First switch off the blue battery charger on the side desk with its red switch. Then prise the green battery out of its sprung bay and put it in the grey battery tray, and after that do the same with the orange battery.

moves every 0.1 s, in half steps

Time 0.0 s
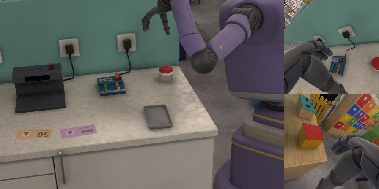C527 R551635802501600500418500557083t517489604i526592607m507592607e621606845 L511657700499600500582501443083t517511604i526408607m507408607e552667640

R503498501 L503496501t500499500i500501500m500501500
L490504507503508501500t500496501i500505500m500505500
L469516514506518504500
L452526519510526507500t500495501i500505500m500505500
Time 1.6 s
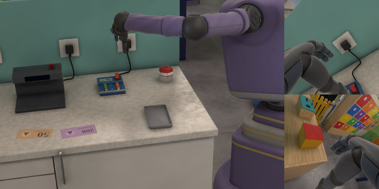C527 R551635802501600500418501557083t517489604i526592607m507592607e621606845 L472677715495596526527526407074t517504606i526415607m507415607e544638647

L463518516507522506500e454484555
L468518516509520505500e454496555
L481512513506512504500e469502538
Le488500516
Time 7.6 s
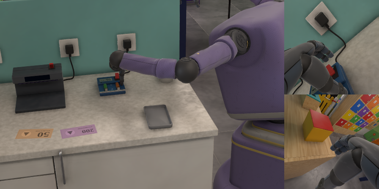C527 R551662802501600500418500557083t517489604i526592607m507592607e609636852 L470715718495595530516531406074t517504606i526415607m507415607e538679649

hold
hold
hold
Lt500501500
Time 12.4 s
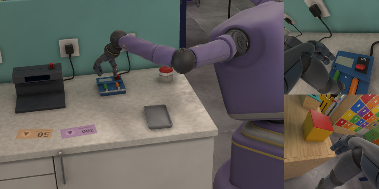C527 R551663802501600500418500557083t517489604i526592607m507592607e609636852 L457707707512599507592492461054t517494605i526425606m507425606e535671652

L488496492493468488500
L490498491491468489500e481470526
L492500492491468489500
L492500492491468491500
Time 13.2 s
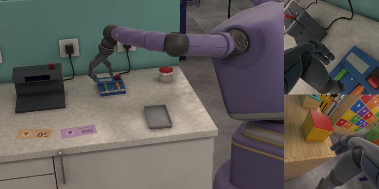C527 R551663802501600500418500557083t517489604i526592607m507592607e609636852 L453708704525597504596474509054t517494605i526425606m507425606e529659662

L489518490495480493500
L492532492
L496532495500498500500
L501516497
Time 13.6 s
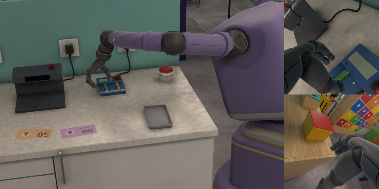C527 R551663802501600500418501557083t517489604i526592607m507592607e609637852 L450714702527596505595472516054t517494605i526425606m507425606e526659665

hold
hold
hold
hold
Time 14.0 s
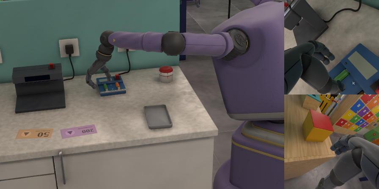C527 R551662802501600500418500557083t517489604i526592607m507592607e609636852 L451714702527596505595472516054t517494605i526425606m507425606e527659665

hold
L501496502
hold
hold
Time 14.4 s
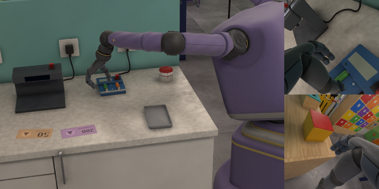C527 R551663802501600500418501557083t517489604i526592607m507592607e609637852 L450714703527596505595472516054t517494605i526425606m507425606e526659666

hold
L506510493500494500500
L508524488500490500500
L507530490500492500500
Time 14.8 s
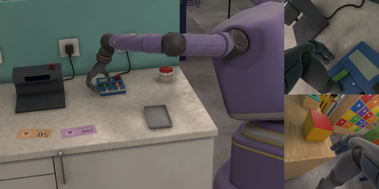C527 R551663802501600500418501557083t517489604i526592607m507592607e609637852 L451717701527596506594472519054t517494605i526425606m507425606e527660665

L505524496t500493500i500506500m500506500
L504514498499500498500t500487500i500512500m500512500
L504502500i500512500m500512500
L504502498500500496500t500488500i500512500m500512500
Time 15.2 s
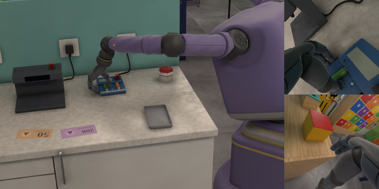C527 R551662802501600500418500557083t517489604i526592607m507592607e609636852 L451720701528596506594471520038t516491606i526437607m507437607e526661665

L504504498501500493500t501489500i500505500m500505500
L506504499501500493500t501489500i500499500m500499500
L508502499499500494500t501496499i500504499m500502499
L506502499500500496500t501486498i500512496m500507498
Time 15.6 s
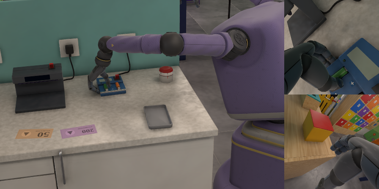C527 R551663802501600500418501557083t517489604i526592607m507592607e609637852 L451720701533594507592466520035t517488606i526438606m507438606e525660667

Lt502477495i500519493m500512497
Lt502473494i500519493m500511497
Lt503471493i500519493m500511497
hold
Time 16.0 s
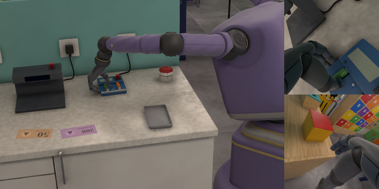C527 R551663802501600500418501557083t517489604i526592607m507592607e609637852 L451720701534594508592465520031t516488606i526442606m507442606e525660667

hold
hold
hold
L504500498500500496500
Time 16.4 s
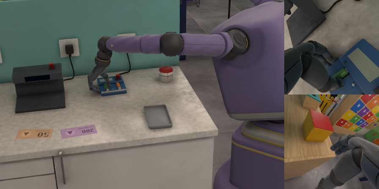C527 R551662802501600500418500557083t517489604i526592607m507592607e609637852 L451720701534594508592465520030t516488606i526442606m507442606e525660667

L504500498501500488500
L502500499502500486500
L502498499502500486500
L502498499502500486500t502470492
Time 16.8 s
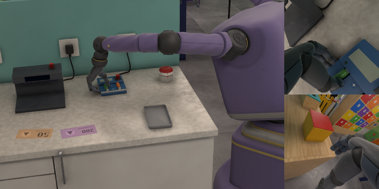C527 R551662802501600500418500557083t517489604i526592607m507592607e609637852 L451720701541591509589458519030t516488606i526442606m507442606e523660671

L502498499502500486500
hold
L504498500500500496500
hold
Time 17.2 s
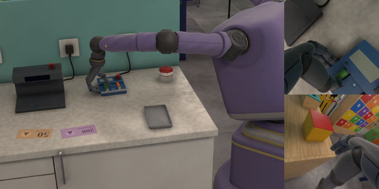C527 R551662802501600500418500557083t517489604i526592607m507592607e609636852 L451720701547588510586452519030t516488606i526442606m507442606e521660674

Lt502475494i500515494m500508498
Lt502480496i500512496m500506498
Lt501485497i500509497m500504499
Lt501490499i500505499m500503500
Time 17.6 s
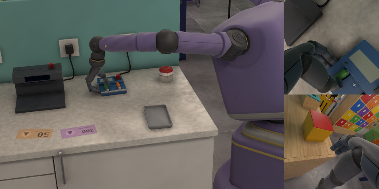C527 R551663802501600500418501557083t517489604i526592607m507592607e609636852 L451720701547588510585452519031t516488606i526442606m507442606e521661674

Lt501492499i500504499m500502500
Li500504499
hold
hold
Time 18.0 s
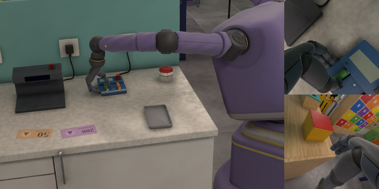C527 R551662802501600500418500557083t517489604i526592607m507592607e609636852 L451720701547588510585452519032t516489606i526442607m507442607e521660674

hold
hold
hold
hold
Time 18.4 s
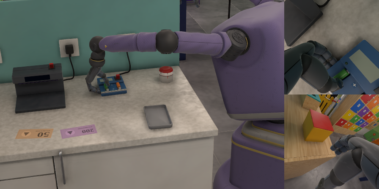C527 R551662802501600500418501557083t517489604i526592607m507592607e609636852 L451720701547588510585452519032t516489605i526442607m507442607e521660674

hold
hold
hold
hold
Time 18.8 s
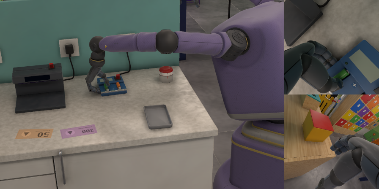C527 R551662802501600500418501557083t517489604i526592607m507592607e609636852 L451720701547588510585452519032t516489605i526442607m507442607e521660674

hold
hold
hold
hold
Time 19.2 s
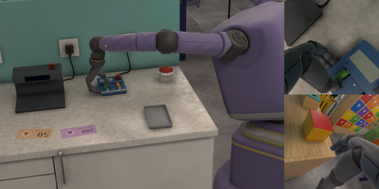C527 R551662802501600500418501557083t517489604i526592607m507592607e609636852 L451720701547588510585452519032t516489605i526442607m507442607e521660674

hold
hold
hold
hold
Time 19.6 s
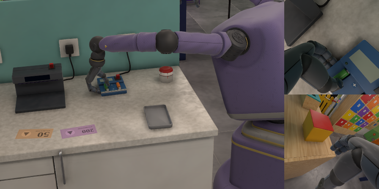C527 R551663802501600500418501557083t517489604i526592607m507592607e609636852 L451720701547588510585452519032t516489605i526442607m507442607e521660674

hold
hold
hold
hold
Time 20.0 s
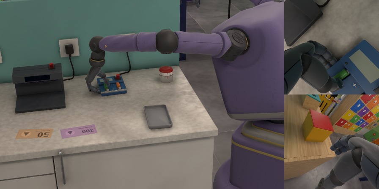C527 R551663802501600500418501557083t517489604i526592607m507592607e609636852 L451720701547588510585452519032t516489605i526442607m507442607e521660674

hold
hold
hold
hold
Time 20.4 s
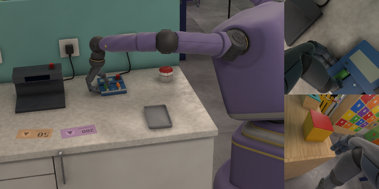C527 R551663802501600500418501557083t517489604i526592607m507592607e609636852 L451720701547588510585452519032t516489605i526442607m507442607e521660674

hold
hold
hold
hold
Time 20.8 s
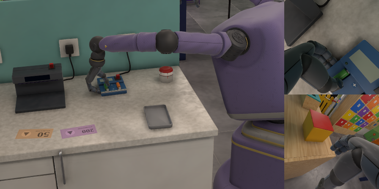C527 R551663802501600500418501557083t517489604i526592607m507592607e609636852 L451720701547588510585452519032t516489605i526442607m507442607e521660674

Lt500495500i500502500m500501500
Lt500499500i500501500m500501500
Lt500502500i500498500m500498500
Lt500503500i500496500m500496500
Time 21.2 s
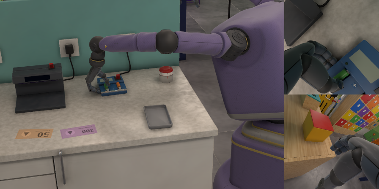C527 R551663802501600500418501557083t517489604i526592607m507592607e609637852 L451720701547588510585452519034t516491606i526441607m507441607e521661674

hold
Li500498500m500498500
Lt500500499
Lt500497500
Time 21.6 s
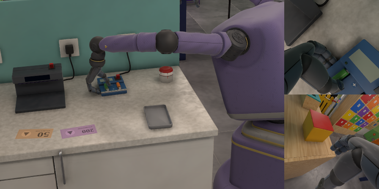C527 R551662802501600500418501557083t517489604i526592607m507592607e609636852 L451720701548587510585451519038t516492605i526438607m507438607e521661674

L504496500500500504500
L509498500498500514500i500499500
L514498502495500519500t500498500
L514498502495500519500t500498500
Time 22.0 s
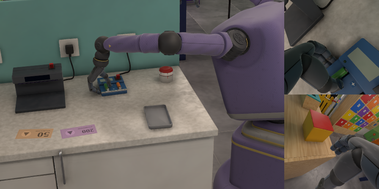C527 R551662802501600500418500557083t517489604i526592607m507592607e609636852 L452720701538592508590461520037t516490606i526437607m507437607e523660669

L511500504497500517500
L508498503
hold
hold
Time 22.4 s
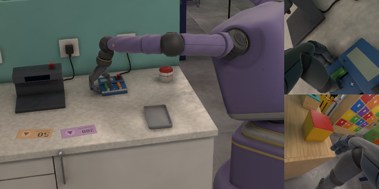C527 R551663802501600500418501557083t517489604i526592607m507592607e609637852 L452720702533594507592466520037t516490605i526437607m507437607e526660666

Lt501493500m500504500
hold
Lm500501500
Lt501493500
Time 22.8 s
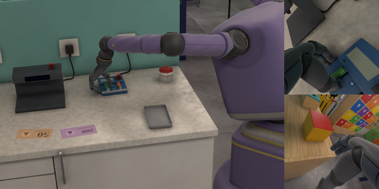C527 R551662802501600500418501557083t517489604i526592607m507592607e609637852 L453720702533594507592466520036t516488606i526437607m507437607e526660666

hold
Lt501498500i500501500
Lt501491499i500506498m500504499
Lt502484498i500511497m500506499
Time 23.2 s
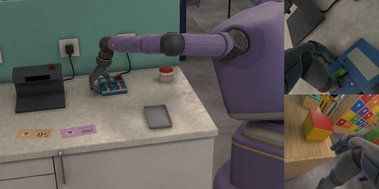C527 R551663802501600500418501557083t517489604i526592607m507592607e609637852 L453720702533594507592466520035t516488606i526438607m507438607e526660666

Lt502478496i500514496m500508498
hold
Lt502478496i500514496m500508498
hold
